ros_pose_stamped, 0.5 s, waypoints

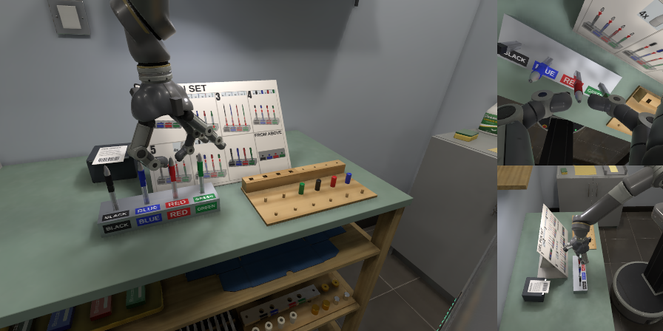R 663 17 136, 1 -5 -100, 17 -98 6, 20, tips 0 -23 157, 30 120 161, 0 20 160, -30 120 161. Camera 169 194 389, 69 -56 -46, -62 -79 3
pose: {position: {x: 0.6629, y: 0.0168, z: 0.1356}, orientation: {x: 0.996, y: 0.086, z: 0.001, w: 0.028}}
gripper: {position: 0.0198}
thumb: {thumb_x: 0.0000, thumb_y: -0.0228, thumb_z: 0.1573}
index: {index_x: 0.0303, index_y: 0.1203, index_z: 0.1610}
middle: {middle_x: 0.0000, middle_y: 0.0203, middle_z: 0.1599}
ring: {ring_x: -0.0303, ring_y: 0.1202, ring_z: 0.1606}

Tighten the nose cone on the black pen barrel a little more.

pose: {position: {x: 0.6640, y: 0.0168, z: 0.1442}, orientation: {x: 0.996, y: 0.086, z: 0.001, w: 0.027}}
gripper: {position: 0.0191}
thumb: {thumb_x: 0.0000, thumb_y: -0.0218, thumb_z: 0.1573}
index: {index_x: 0.0303, index_y: 0.1248, index_z: 0.1566}
middle: {middle_x: 0.0000, middle_y: 0.0204, middle_z: 0.1599}
ring: {ring_x: -0.0303, ring_y: 0.1243, ring_z: 0.1572}
